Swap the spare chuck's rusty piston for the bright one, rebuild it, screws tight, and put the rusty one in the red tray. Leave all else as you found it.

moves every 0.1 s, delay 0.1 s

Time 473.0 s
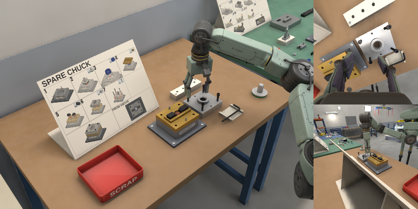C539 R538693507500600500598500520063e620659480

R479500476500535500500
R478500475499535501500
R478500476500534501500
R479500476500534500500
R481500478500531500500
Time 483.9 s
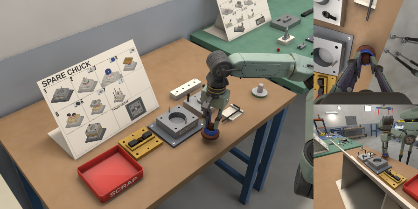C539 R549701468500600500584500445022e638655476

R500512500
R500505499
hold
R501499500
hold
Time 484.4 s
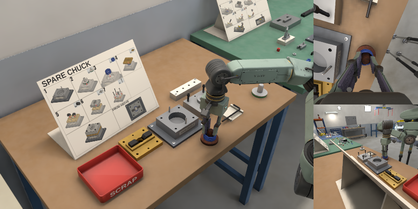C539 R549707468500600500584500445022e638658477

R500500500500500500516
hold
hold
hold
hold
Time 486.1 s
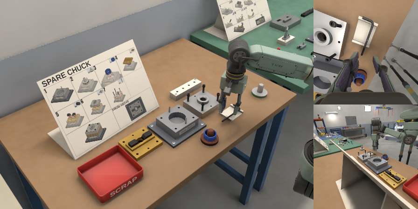C539 R571701492500600499588500453039e654664473

R540499544501495499500
R540500545501495499500
R540501546501495500500
R540501545501495500500e508496493
R539500544500495499500e503488493
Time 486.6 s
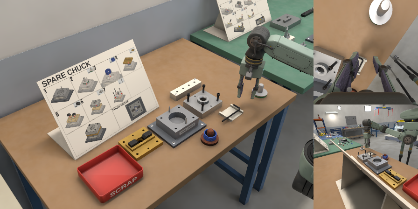C539 R593701517499600500592500461039e664665467

R538499544501496499500e499495499
R535500541501496500500
R529501534501497500500
R519501523501498499500
R510500512
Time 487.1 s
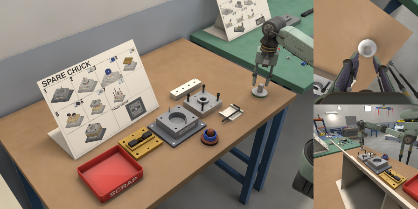C539 R611702537499600499595500468039e663664467

R502500504501499499500
hold
hold
hold
hold
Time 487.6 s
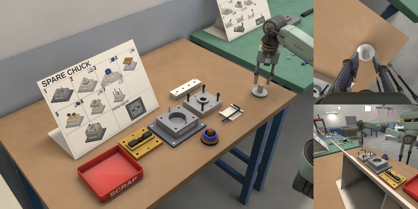C539 R613702539501600500595499469039e663664468

R501508500
R501516500
R501519500500500501500
R500516500
R500510500
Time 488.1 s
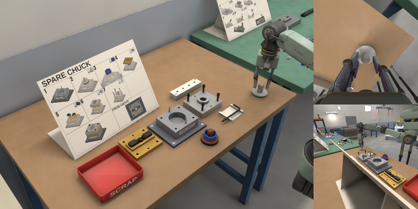C539 R613708539500600500595500469039e664666468

hold
hold
R500499500500500500461
hold
hold
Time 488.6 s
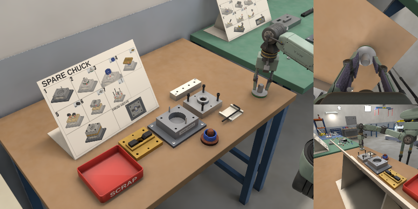C539 R613709539500600500595500469035e665668468

hold
hold
hold
hold
hold
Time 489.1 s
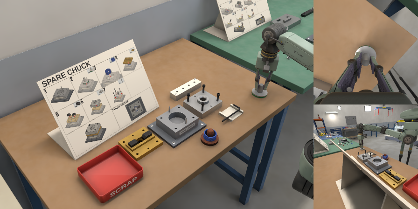C539 R613709539500600500595500469023e665668468

hold
hold
R500488500
R500475500
R499463499
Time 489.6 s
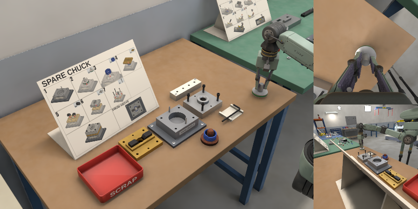C539 R613707539500600500595500469022e664667468

R497459498
R490460494
R481466488
R468477481
R458489476
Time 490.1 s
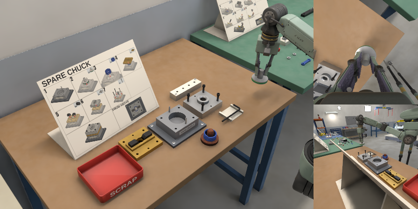C539 R607688536500600500595500469022e659657468

R455496474
R454497474
R453498473
R453498473
R454499473
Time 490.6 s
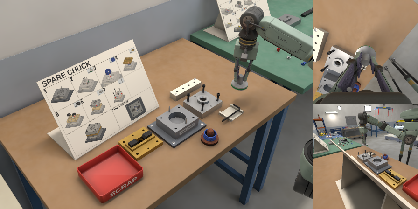C539 R582686521500600500595500469022e652654470

R453498473
R454498473e474491505
R454499473e472491504
R453498473
R454498473
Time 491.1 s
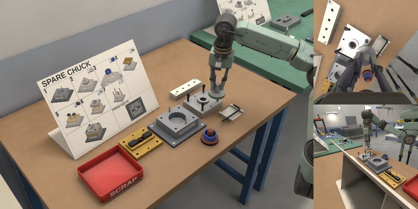C539 R556686506500600500595500469022e638650473

R454498473
R453498473
R453498473
R455500474
R461505478e466508504
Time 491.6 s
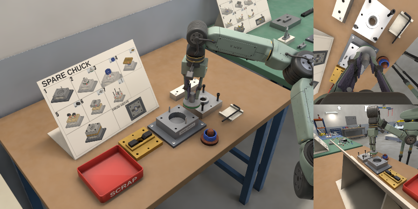C539 R531686492500600500595500469022e618648475

R469510482e473514506
R483517490
R493519495
R500512499
hold
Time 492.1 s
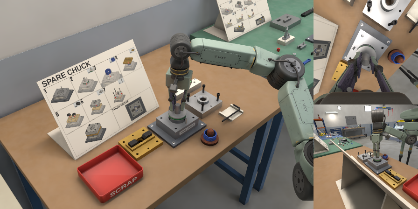C539 R519694485500600500595500469022e607653478

hold
R500498500
hold
R500501500
R501503500
R501504501
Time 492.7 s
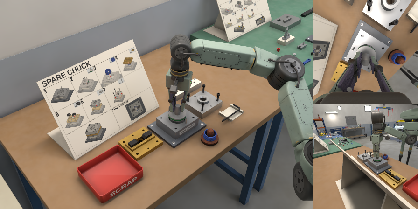C539 R519695485500600500595500469022e607654478

R500503501
R500503500
R500503499
R500504500
R500504500
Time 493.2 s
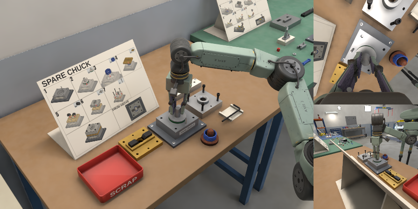C539 R519698485500600500595500469022e608655479

R501503500
R501503500
R500504500
R500504500
R500504500
